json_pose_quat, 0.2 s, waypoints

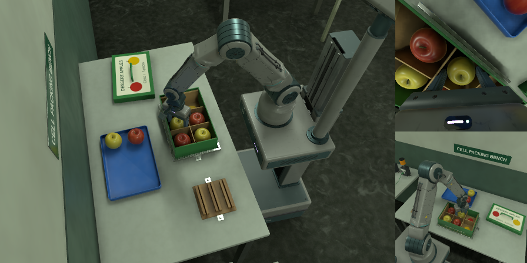R 468 -64 55, 0 0 -100, 75 -66 0, 72. Base. Camera 552 748 1205, -12 -54 -83, -98 20 0
{"arm": {"position": [0.468, -0.064, 0.055], "rotation": [0.001, 0.912, 0.409, -0.002], "gripper": 0.072}, "base": [0.000, 0.000, 0.000]}

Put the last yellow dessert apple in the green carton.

{"arm": {"position": [0.468, -0.064, 0.069], "rotation": [0.002, 0.912, 0.409, -0.001]}}
